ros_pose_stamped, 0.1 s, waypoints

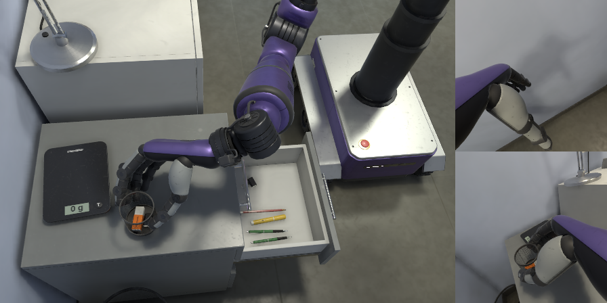R 639 -941 693, 57 -53 -63, -67 -74 1, 73, tips 26 31 218, 37 130 220, 7 130 220, -22 123 213, -48 127 191. L 764 -26 954, 0 0 -100, -100 0 0, 168, tips 26 19 216, 37 -182 218, 7 -183 219, -22 -184 213, -49 -181 180. Camera 997 -813 1578, -49 10 -87, 11 99 5
right_pose: {position: {x: 0.6390, y: -0.9407, z: 0.6935}, orientation: {x: 0.842, y: -0.322, z: 0.402, w: 0.159}}
right_gripper: {position: 0.0726}
right_thumb: {thumb_x: 0.0263, thumb_y: 0.0310, thumb_z: 0.2176}
right_index: {index_x: 0.0370, index_y: 0.1297, index_z: 0.2198}
right_middle: {middle_x: 0.0072, middle_y: 0.1299, middle_z: 0.2197}
right_ring: {ring_x: -0.0215, ring_y: 0.1233, ring_z: 0.2128}
right_little: {little_x: -0.0479, little_y: 0.1272, little_z: 0.1911}
left_pose: {position: {x: 0.7640, y: -0.0262, z: 0.9536}, orientation: {x: 0.708, y: -0.707, z: -0.001, w: 0.001}}
left_gripper: {position: 0.1680}
left_thumb: {thumb_x: 0.0265, thumb_y: 0.0186, thumb_z: 0.2162}
left_index: {index_x: 0.0368, index_y: -0.1825, index_z: 0.2183}
left_middle: {middle_x: 0.0070, middle_y: -0.1831, middle_z: 0.2192}
left_ring: {ring_x: -0.0219, ring_y: -0.1840, ring_z: 0.2128}
left_little: {little_x: -0.0490, little_y: -0.1809, little_z: 0.1800}

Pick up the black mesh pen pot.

right_pose: {position: {x: 0.6066, y: -0.8640, z: 0.7200}, orientation: {x: 0.858, y: -0.300, z: 0.386, w: 0.157}}
right_gripper: {position: 0.0586}
right_thumb: {thumb_x: 0.0275, thumb_y: 0.0479, thumb_z: 0.2154}
right_index: {index_x: 0.0366, index_y: 0.1198, index_z: 0.2183}
right_middle: {middle_x: 0.0072, middle_y: 0.1224, middle_z: 0.2176}
right_ring: {ring_x: -0.0215, ring_y: 0.1229, ring_z: 0.2128}
right_little: {little_x: -0.0478, little_y: 0.1269, little_z: 0.1911}
left_pose: {position: {x: 0.7636, y: -0.0261, z: 0.9539}, orientation: {x: 0.708, y: -0.707, z: 0.000, w: 0.000}}
